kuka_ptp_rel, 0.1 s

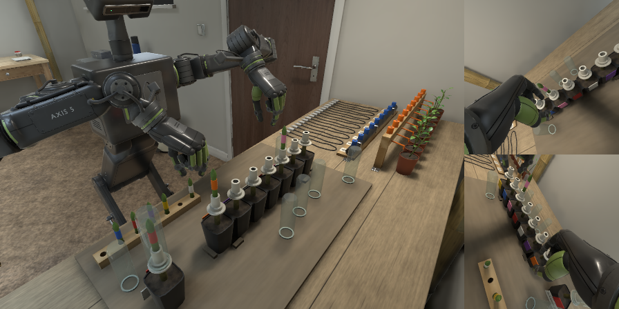R joints 94 49 -78 113 81 -69 29, 477 -120 189, 2 1 -100, 80 60 2, 15, tips 14 26 124, 15 67 125, 6 44 74, -10 40 65, -22 39 59. L joints 104 43 -81 111 72 -87 65, 498 142 234, 2 0 -100, -100 4 -2, 15, tips 15 -26 124, 15 -68 126, 6 -43 73, -10 -41 65, -22 -39 59. Torso joints 394. Base. Camera 880 -413 520, -59 63 -51, 74 67 -3

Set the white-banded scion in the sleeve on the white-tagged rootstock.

R: PTP_REL {A1 -1.15, A2 4.43, A3 0.70, A4 2.57, A5 1.72, A6 0.81, A7 -3.11}
R: GRIP(15.0)
L: PTP_REL {A1 -0.75, A2 -2.06, A3 -0.02, A4 1.99, A5 -0.77, A6 0.28, A7 1.42}
L: GRIP(14.9)
